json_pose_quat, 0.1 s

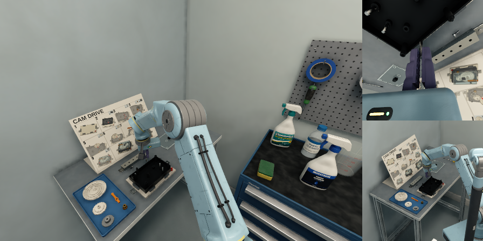R 640 97 103, 0 0 -100, 5 100 0, 5. Base. Camera 23 152 683, 79 -31 -53, -37 -93 0
{"arm": {"position": [0.640, 0.097, 0.103], "rotation": [0.002, 0.025, 1.000, 0.000], "gripper": 0.005}, "base": [0.000, 0.000, 0.000]}

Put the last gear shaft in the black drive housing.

{"arm": {"position": [0.627, 0.072, 0.086], "rotation": [0.000, 0.025, 1.000, -0.001], "gripper": 0.000}}
